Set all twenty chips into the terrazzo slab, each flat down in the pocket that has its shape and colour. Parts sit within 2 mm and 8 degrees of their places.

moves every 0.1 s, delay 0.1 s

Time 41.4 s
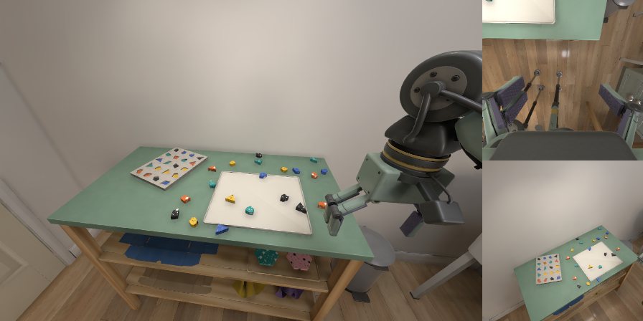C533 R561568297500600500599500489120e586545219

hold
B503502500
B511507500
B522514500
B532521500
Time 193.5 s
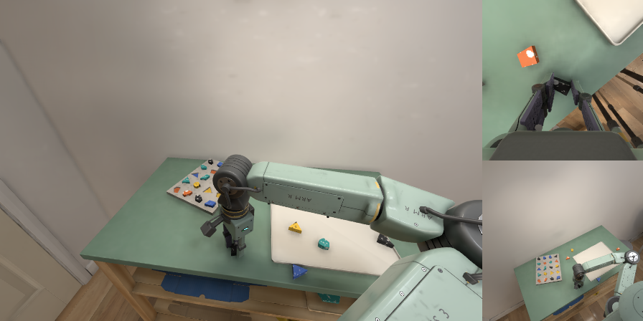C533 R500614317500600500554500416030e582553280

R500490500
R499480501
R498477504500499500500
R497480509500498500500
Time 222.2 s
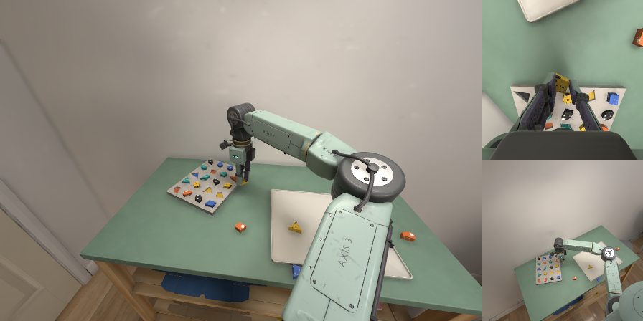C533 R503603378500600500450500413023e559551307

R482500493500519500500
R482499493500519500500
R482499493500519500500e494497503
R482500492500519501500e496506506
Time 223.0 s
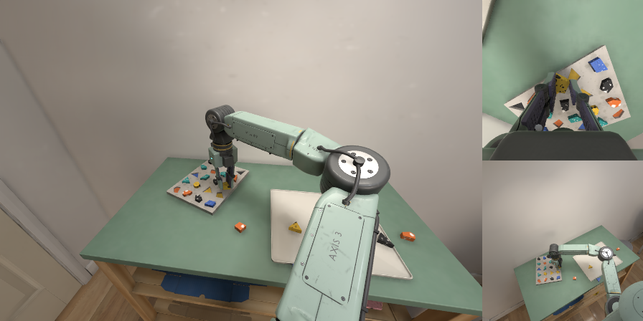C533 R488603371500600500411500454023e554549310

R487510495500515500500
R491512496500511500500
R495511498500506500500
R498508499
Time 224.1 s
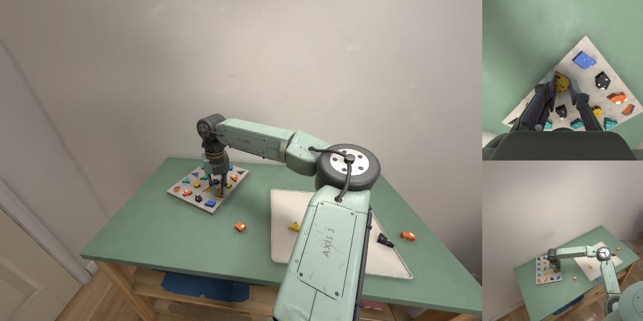C533 R483609369500600500404500474023e552549311

R500504501
R500504500
R500504500
R501504500
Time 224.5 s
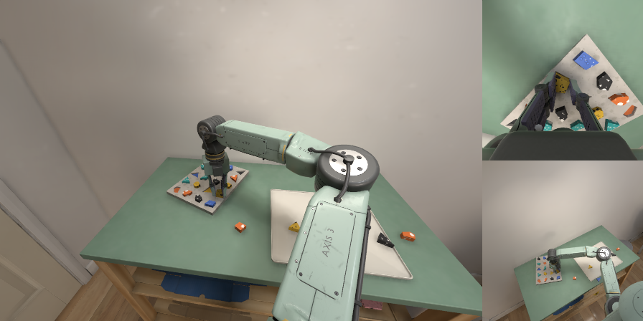C533 R483610369500600500404500474023e552549312

hold
R500501500
hold
hold
R500500500500500500514
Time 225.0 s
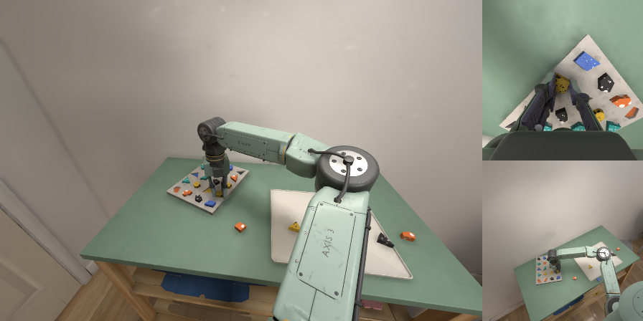C533 R483612369500600500404500474023e552550312

R500500500500500500507
hold
hold
hold
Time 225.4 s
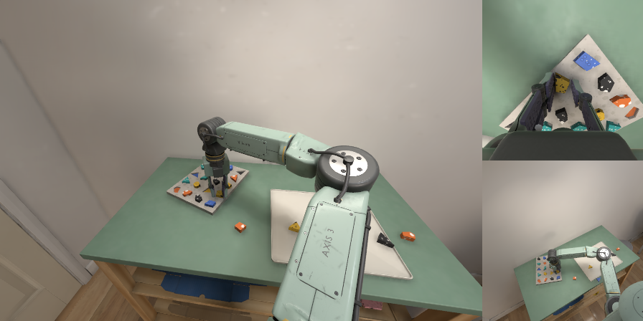C533 R483612369500600500404500474031e552550312

hold
R500494500
R501488500
R503486498
R508487495500501500517e508501495
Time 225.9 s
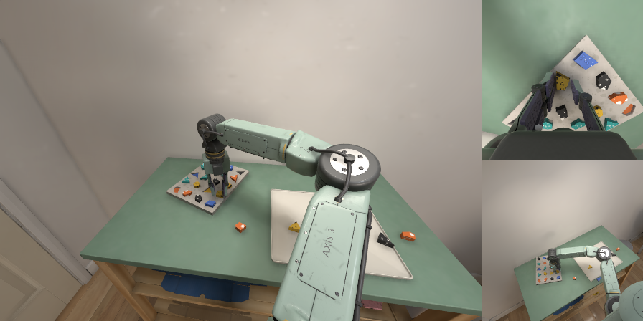C533 R483608369500600500404500474031e552549311

R518491489e518503489
R529495484
R539498478
R543499475
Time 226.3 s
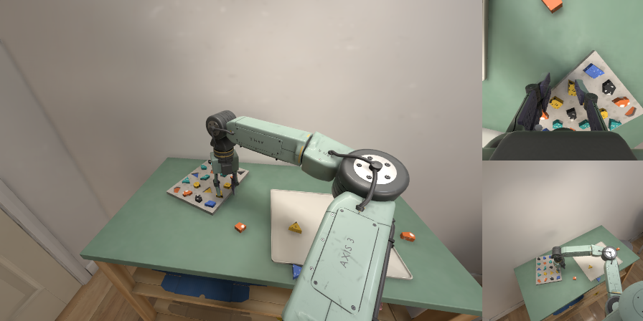C533 R493605364500600500403500474047e559549306

R544500474499501500500
R546500474
R546500474499501500500
R545500473
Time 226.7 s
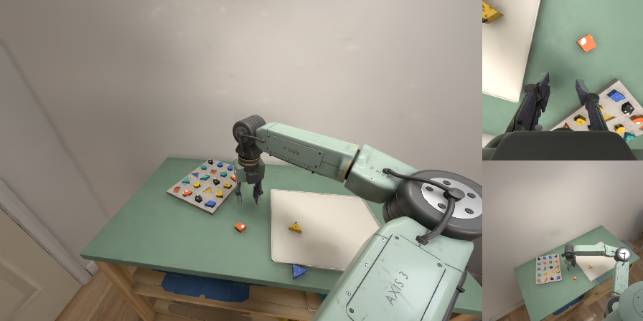C533 R512605352500600500403500475048e574549290

R545500474
R546500474499501500500
R544502474
R540504476
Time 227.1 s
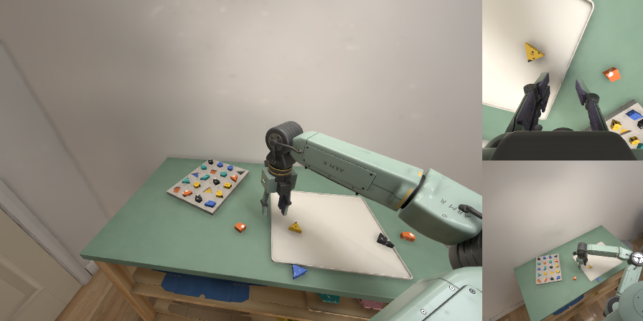C533 R532605341500600500403500477048e585551271

R532507482
R522508487500501499500
R513507493
R505504498
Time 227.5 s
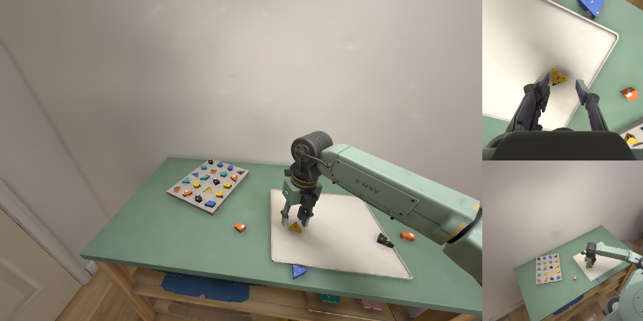C533 R544608333500600500403500478048e591554257

R501502500
hold
hold
R500505500
R500509500
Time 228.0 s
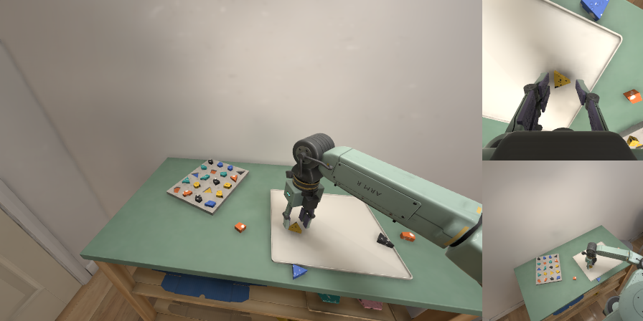C533 R545608333500600500403500478048e591555256

R500511501
R500509501500500500478
R500506500
hold
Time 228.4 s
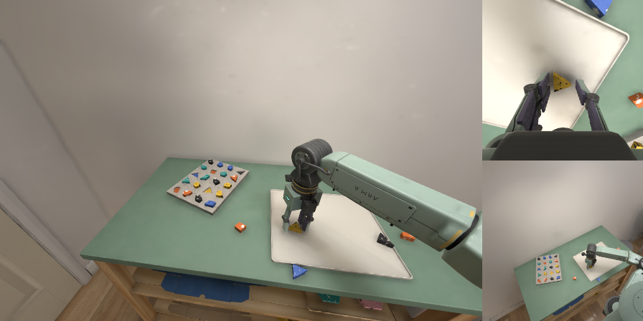C533 R545613334500600500403500478046e591556256

hold
hold
R500491500
R499482500500500500493
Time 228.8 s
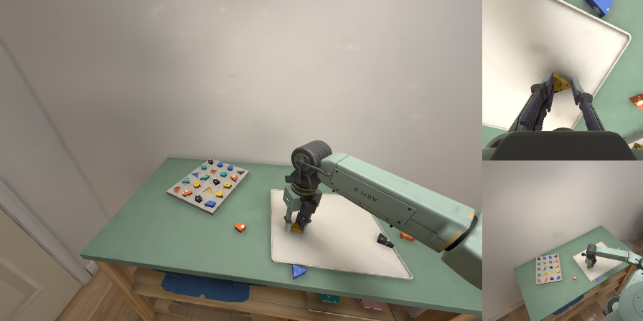C533 R545613333500600500403500478032e591557256

R498479501500501500504
R495481503500504500500
R489486507500509500500
R482492511500514500500
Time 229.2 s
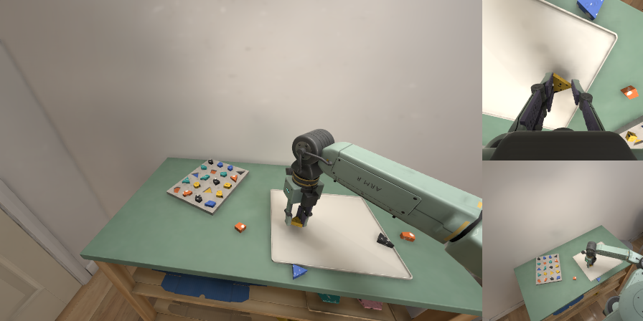C533 R544605334500600500402500480032e590552257

R477497514500517500500
R474499516500519500500e490493525
R473500516500519501500e493505529
R473500516500519500500e492507530
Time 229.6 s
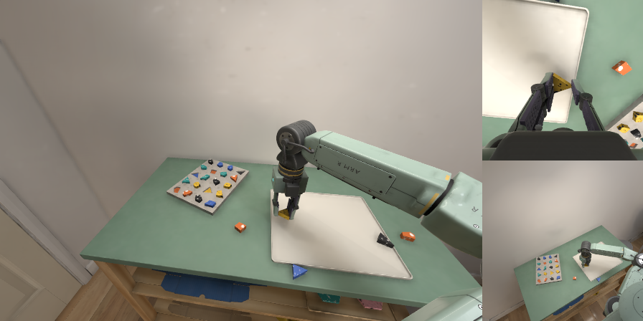C533 R535603340501600500400501505032e586548266

R473500516501519500500
R473500516501519500500
R472500516501519500500e487503528
R472500517500519500500e487507530
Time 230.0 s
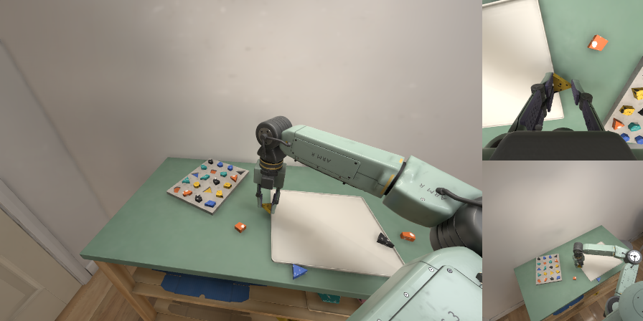C533 R523603347500600500406500533032e581547278

R472501517500519500500e484500526
R473500516501520500500
R472499516501520500500e482497523
R473499516501519501500e483508526
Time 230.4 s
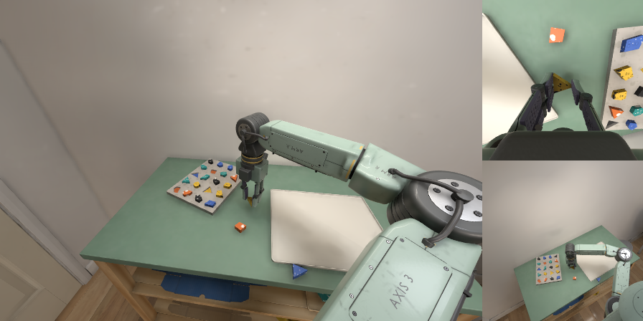C533 R510603354501600500420501560032e574547290

R472501517500519501500e482507525
R473501516500519500500e478498522
R472500516501519500500e477495520
R472500516501519500500
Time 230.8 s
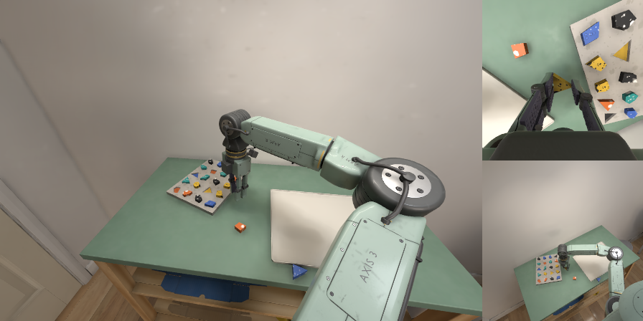C533 R498603361500600499440501580032e565549301

R473500516500519500500
R473499516501519500500e476503520
R473499516501519500500e477511521
R472501517501520500500e475508519
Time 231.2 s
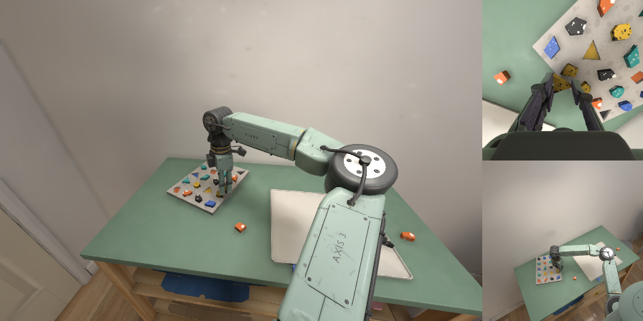C533 R486603368501600500466501594032e554548309

R474504516501519500500
R474506515500518500500
R480510512500515500500
R487513508501511500500
